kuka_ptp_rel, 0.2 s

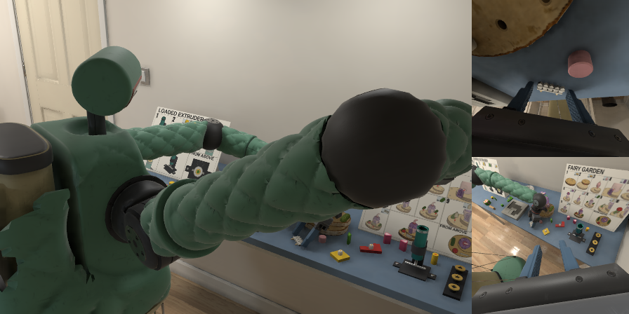R joints 9 125 -12 116 -17 45 115, 629 -476 389, 40 60 -69, 84 -55 0, 35. L joints 85 12 -100 83 112 -102 49, 689 -94 17, -52 23 -82, -40 -92 0, 64. Torso joints 578. Base. Camera -304 -910 795, 61 71 -36, 76 -64 2

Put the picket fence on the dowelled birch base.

L: PTP_REL {A1 -0.08, A2 -0.05, A3 -0.03, A4 -0.09, A5 0.00, A6 -0.06, A7 -0.03}
L: GRIP(61.3)
